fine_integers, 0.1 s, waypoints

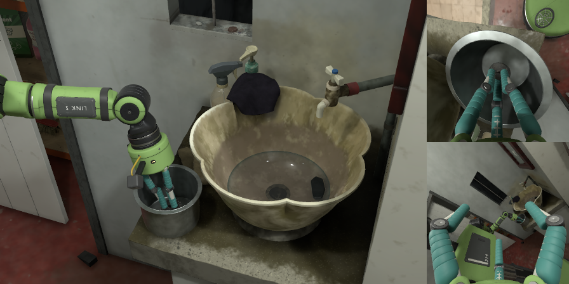R 410 -119 617, 3 100 -7, 94 -5 -32, 102. L 247 424 52, 31 -14 -94, -79 -58 -17, 13. Camera 643 -263 912, -29 69 -67, 93 35 -4
40977,-11850,61692,-14225,-9872,-9547,10195,24652,42374,5240,-27285,14279,-5377,1301

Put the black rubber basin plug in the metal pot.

40997,-11875,61735,-14219,-9873,-9545,10197,24692,42365,3373,-27295,14171,-5424,3351
